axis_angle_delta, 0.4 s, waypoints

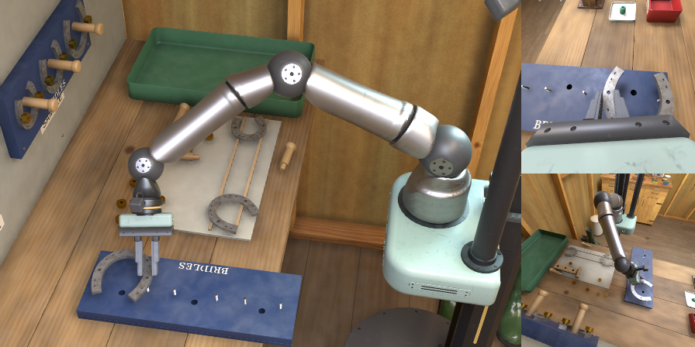R 634 325 79, -14 67 -73, 98 20 0, 19. Base. Camera 193 1322 1373, 14 -71 -69, -98 -19 0

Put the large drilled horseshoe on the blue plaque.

position: 0.1 0.3 -0.1; rotation: 0.51 -0.37 0.78 0.8; gripper: 0.0
base: 0.0 0.0 0.0
